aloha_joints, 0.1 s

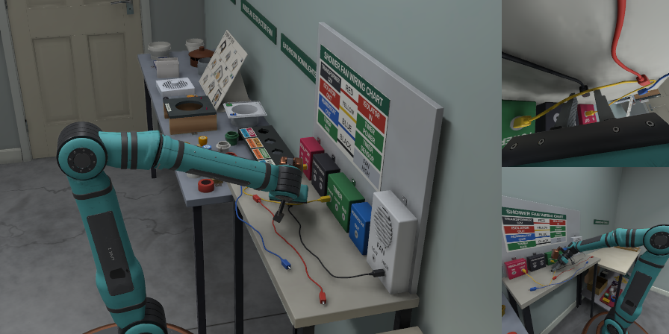R joints -4 -15 126 52 60 -92, 536 183 22, 24 70 -67, -95 32 0, 32. Camera 137 -1502 1019, 14 88 -46, 99 -16 0
[-0.062, -0.255, 2.192, 0.916, 1.046, -1.603, 0.29]

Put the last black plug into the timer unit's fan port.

[-0.063, -0.255, 2.191, 0.916, 1.045, -1.601, 0.00]
